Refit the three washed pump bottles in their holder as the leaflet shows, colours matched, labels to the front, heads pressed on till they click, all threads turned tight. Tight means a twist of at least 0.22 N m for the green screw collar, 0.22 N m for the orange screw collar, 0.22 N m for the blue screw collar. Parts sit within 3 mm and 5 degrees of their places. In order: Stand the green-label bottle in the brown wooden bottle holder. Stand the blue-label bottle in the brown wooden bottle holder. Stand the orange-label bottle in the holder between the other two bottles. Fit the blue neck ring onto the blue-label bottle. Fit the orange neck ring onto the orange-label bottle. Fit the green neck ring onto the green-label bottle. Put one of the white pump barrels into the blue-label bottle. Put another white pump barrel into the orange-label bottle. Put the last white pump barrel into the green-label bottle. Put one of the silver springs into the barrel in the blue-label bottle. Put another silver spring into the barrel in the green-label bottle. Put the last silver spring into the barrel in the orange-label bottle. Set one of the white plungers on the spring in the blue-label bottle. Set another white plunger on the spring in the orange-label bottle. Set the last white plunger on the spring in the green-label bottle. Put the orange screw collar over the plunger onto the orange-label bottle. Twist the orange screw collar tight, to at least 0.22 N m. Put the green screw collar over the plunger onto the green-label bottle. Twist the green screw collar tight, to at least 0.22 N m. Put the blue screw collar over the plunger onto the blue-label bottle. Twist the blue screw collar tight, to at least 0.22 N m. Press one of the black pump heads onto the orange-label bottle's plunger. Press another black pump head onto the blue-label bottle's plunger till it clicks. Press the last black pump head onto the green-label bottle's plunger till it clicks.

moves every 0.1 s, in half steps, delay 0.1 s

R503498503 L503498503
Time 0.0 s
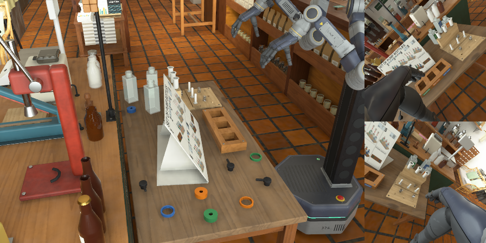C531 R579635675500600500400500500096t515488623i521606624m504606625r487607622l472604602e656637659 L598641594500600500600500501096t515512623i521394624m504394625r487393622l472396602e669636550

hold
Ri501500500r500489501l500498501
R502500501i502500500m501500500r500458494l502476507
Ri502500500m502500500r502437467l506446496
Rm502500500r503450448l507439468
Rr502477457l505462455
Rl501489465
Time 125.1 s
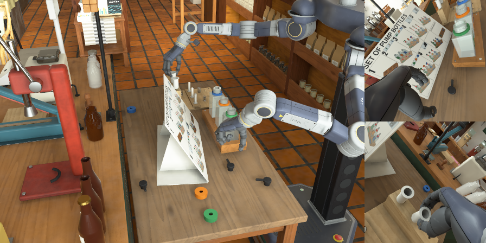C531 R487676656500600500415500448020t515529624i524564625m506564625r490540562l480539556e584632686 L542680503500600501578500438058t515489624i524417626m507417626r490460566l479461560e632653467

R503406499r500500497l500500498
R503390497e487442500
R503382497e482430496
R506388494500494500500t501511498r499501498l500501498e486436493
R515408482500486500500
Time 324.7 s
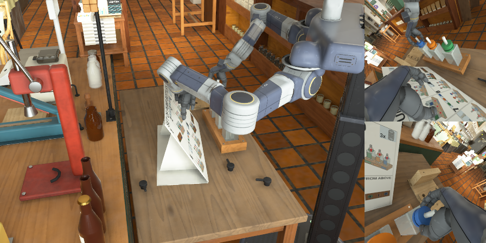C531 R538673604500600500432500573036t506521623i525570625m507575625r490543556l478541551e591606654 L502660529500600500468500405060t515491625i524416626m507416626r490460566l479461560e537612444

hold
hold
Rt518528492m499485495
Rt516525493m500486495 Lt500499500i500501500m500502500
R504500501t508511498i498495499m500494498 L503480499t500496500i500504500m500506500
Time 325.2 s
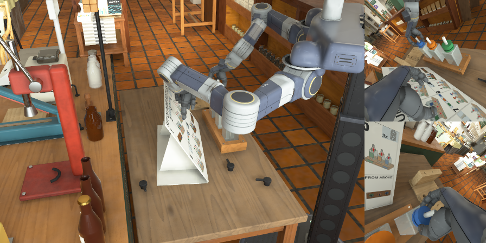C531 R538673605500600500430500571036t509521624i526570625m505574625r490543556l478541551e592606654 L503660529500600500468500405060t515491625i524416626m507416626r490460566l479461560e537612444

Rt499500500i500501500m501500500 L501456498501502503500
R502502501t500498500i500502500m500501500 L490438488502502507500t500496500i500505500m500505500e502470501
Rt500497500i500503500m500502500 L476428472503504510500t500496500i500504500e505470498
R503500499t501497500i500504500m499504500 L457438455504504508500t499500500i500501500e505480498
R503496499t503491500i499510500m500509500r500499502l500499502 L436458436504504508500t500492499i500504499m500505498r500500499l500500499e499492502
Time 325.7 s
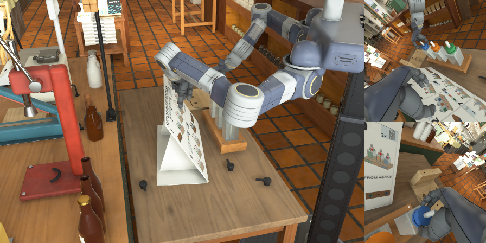C531 R538674605500600500430500572042t508518624i526573625m506576625r490543556l478541551e592606654 L500647526496600502466500406049t515486625i524422626m506422626r490460566l479461560e538607443

R503480499t504491500i499510500m500507500r500498506l501497503 L422476423503504510500t500499500i500501500m500501500r500499500l500501500e494500506
R502458501t505494500i498507500r500499505l500498505 L413492416503504510500t500499500m500499500r500499500e490502511
R502436501r500499503 L413508416505504510500t500501500r500500501e481508519
R504422501r500500502l500500502 L417524417504506512500e480514520
R503430514r500500502l501500502 L428550427504506512500e477524522
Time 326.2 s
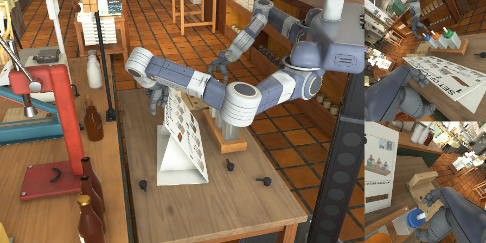C531 R538663605500600500431500572060t514509624i524584625m506584625r490541561l478539556e593602654 L475643503486599507462502407045t515483624i524423626m507423625r490460566l478461560e536607445

R502448530r500500502 L441576440502504511500r500500499
R501464558500498500500t501501501r500500502l501500502e554506528 L460600458502504511500
R500474583r500500502l500500502e572522537 L479616475502506511500
R499478602500498500500r500500502e582530538 L493622491502504511500e506562500
R501476615500498500500 L501622498502504511500e511560500
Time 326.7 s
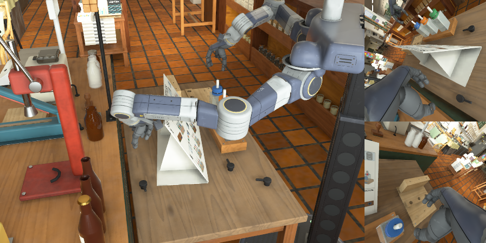C531 R538651619500600500430500571059t515510625i524584625m506584625r490541564l479539559e605598660 L462669490477597512457501410045t515483624i524423626m507423625r490460566l478461560e533620448

R501474621500498500500r500499501 L504616499503504510500e511562506
R499474621 L504606499503502510500e507558509
R498476612502498501500 L502586501504502508500e503544514
R499478602 L503564499501502504500
R501484581500498500500 L503536499
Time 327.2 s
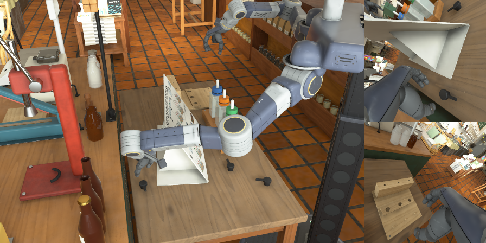C531 R537645649500600500429500570059t515510625i524584625m506584625r490540566l479539559e627602666 L462696490470594516455501411045t515483624i524423626m507423625r490460566l478461560e536635449

R502488560
R502490535 L504498501
R502496511
L503498499502500501500
hold
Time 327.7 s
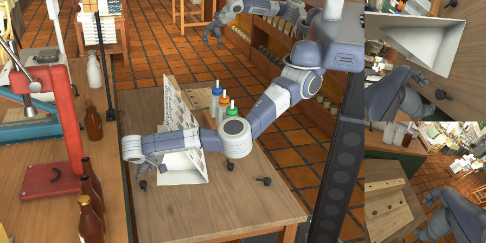C531 R537642663500600500428500570059t515510625i524584625m506584625r490540566l479539559e631604666 L462700490470594515455500411045t515483624i524423626m507423625r490460566l478461560e536637450

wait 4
L502498501
hold
hold
L502512501
L503526499
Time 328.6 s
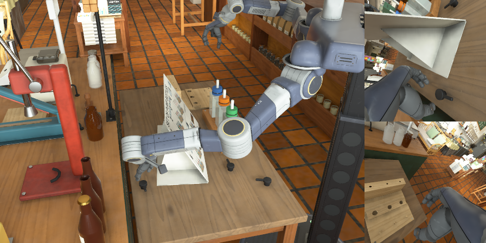C531 R537642663500600500428500570059t515510625i524584625m506584625r490540566l479539559e631604666 L462701490470594516455500411045t515483624i524423626m507423625r490460566l478461560e536637450

L503536499
L503538499
L503532499
L503524499
L502512501
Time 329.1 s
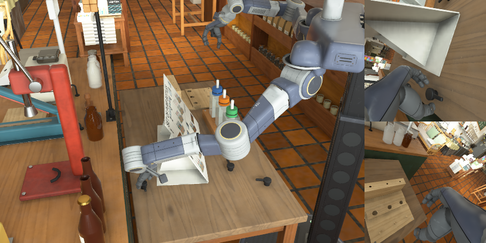C531 R536642663500600500428500570059t515510625i524584625m506584625r490540566l479539559e631604666 L462710490470594516454501411045t515483624i524423626m507423625r490460566l478461560e535642454

hold
hold
L503498499
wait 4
L503498499
hold
hold
hold
Lt500492500i500509500m500509500
L502498501t500488500i500513500m500512500
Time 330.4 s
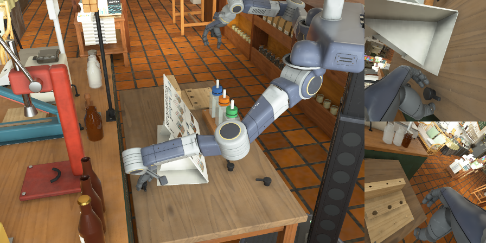C531 R537642663500600500428500570059t515510625i524584625m506584625r490540566l479539559e631604666 L462711490470594516455500411044t515483624i524424626m507423625r490460566l478461560e535642455

Lt500489500i500512500m500512500
Lt500497500m500506500
Lm500501499
Lt501492498i499504498m500503498r500500499l501499498
Lt501484495i499507497m499505497r500500497
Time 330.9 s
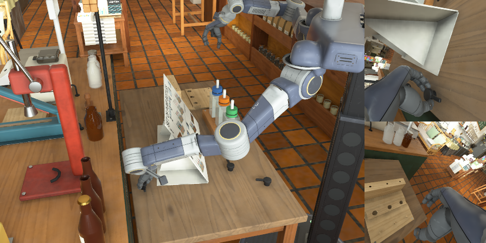C531 R537642663500600500428500570059t515510625i524584625m506584625r490540566l479539559e631604666 L462711490470594516455500411025t515475625i524436626m507435625r490460566l478461560e535642455

Lt502482495m499506498l501499497
Li499509498m500507498r500500497
Lm500508498r500500497l500500498
L502488501t501485496m500508497r500500497l500500498
L502470501500498500500r500500497l500500498
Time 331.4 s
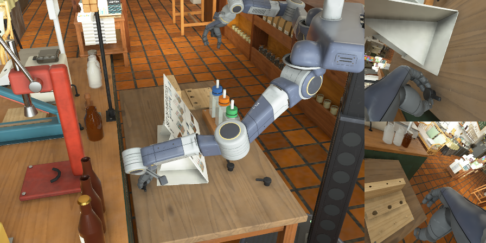C531 R537642663500600500428500570059t515510625i524584625m506584625r490540566l479539559e631604666 L462711490470594516455500411022t515472624i524436626m506435625r490460561l479460556e535642455

L503444499499494502500e506474470
L504420499500490500500i498509497r500499497l500499498e514462460
L504398499500488500500e514458462
L504380501500486500500e515454465
L502372501500484500500r499499498l500499498e511446470
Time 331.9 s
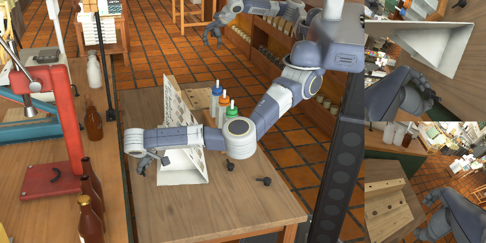C531 R537642663500600500428500570059t515510625i524584625m506584625r490540566l479539559e631604666 L462690490468594513462500408022t515472624i524436625m506435625r490459558l479459553e538635446

L502370501500484500500e506440477
L504370506500484500500e507436481
L509370516500484500500t501484495r500498499e507434486
L516380531500482500500e506442489
L525394556502480501500e506446494
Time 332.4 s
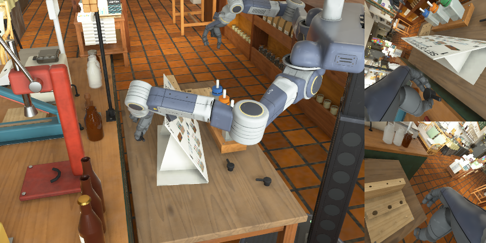C531 R537642663500600500428500570059t515510625i524584625m506584625r490540566l479539559e631604666 L463655492466594507477499403022t515472624i524436625m506435625r490457556l478458551e541618439

L535420579502478501500e508450495
L547446600501478498500e504456501
L550470614501480498500e494464511
L553490619500484500500e484464522
L553500619500484500500e472478530
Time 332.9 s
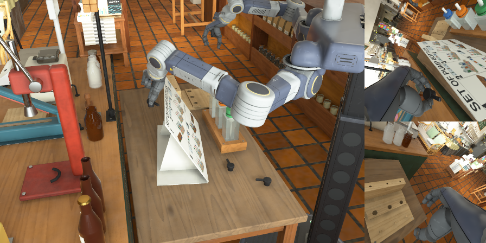C531 R537642663500600500428500570059t515510625i524584625m506584625r490540566l479539559e631604666 L473639517466594501496499400022t515472624i524436625m506435625r490457555l478458551e543604439

L553506619502484501500e458508540
L555504620502484501500e449514552
L554504617502484501500e444512567
L553502619502482501500e443502582
L555502620501482498500
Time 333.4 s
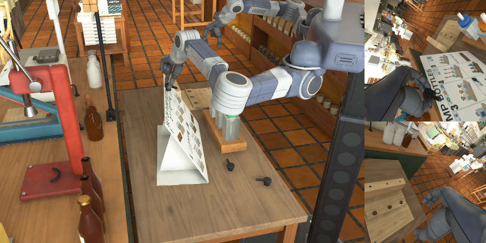C531 R537642663500600500428500570059t515510625i524584625m506584625r490540566l479539559e631604666 L486640547465594496510500400022t515472624i524436625m506435625r490457555l478458551e531603452

L554504617500484500500
L554504617502484501500e466464613
L552502616502484501500e474468620
L550502614502484501500e484476628
L547508600502484501500e493488619
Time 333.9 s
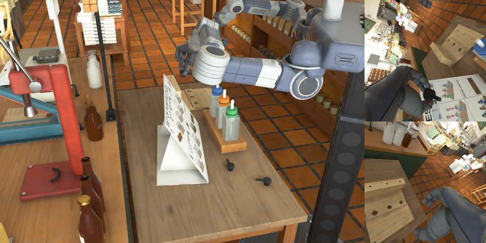C531 R537642663500600500428500570059t515510625i524584625m506584625r490540566l479539559e631604666 L502641584467594491526500404022t515472624i524436625m506435625r490457555l478458551e520595481

L537514579502486501500e500498596
L525524554502490501500e502506566
L516538527500492500500
L507534509500494500500
L503516499
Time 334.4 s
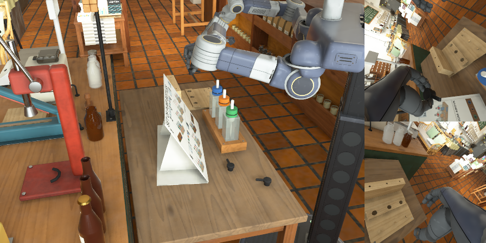C531 R537642663500600500428500570059t515510625i524584625m506584625r490540566l479539559e631604666 L510648601468594487537499407022t515472624i524436625m506435625r490457555l478458551e520595505

hold
L501498496
hold
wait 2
L499498496
hold
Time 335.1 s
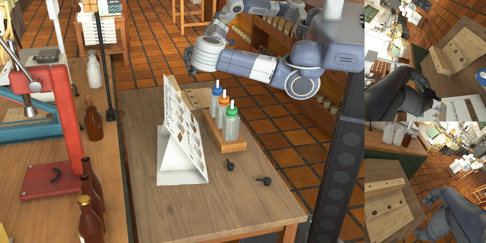C531 R537642663500600500428500570059t515510625i524584625m506584625r490540566l479539559e631604666 L509649601468594487537500407022t515472624i524436625m506435625r490457555l478458551e519596506

hold
hold
hold
Re492528504
Re483548505
hold
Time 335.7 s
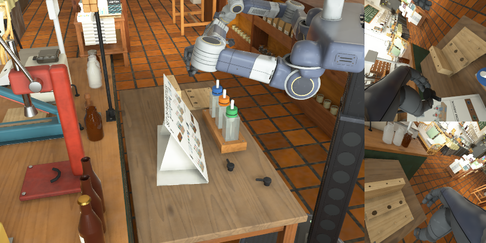C531 R537642663500600500428500570059t515510625i524584625m506584625r490540566l479539559e631606666 L509649600468594487537500407022t515472624i524436625m506435625r490457555l478458551e519596505

hold
hold
hold
B499499502
B496494508
B491485520
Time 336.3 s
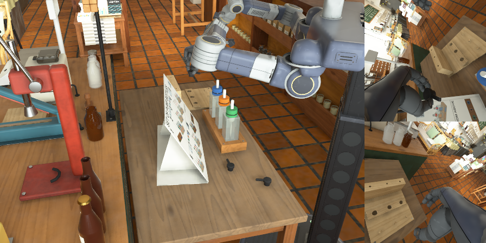C531 R537642663500600500428500570059t515510625i524584625m506584625r490540566l479539559e630610667 L509649600468594487537500407022t515472624i524436625m506435625r490457555l478458551e520595505

B485474533
B479465544
B475458552
B472453560
B470448566
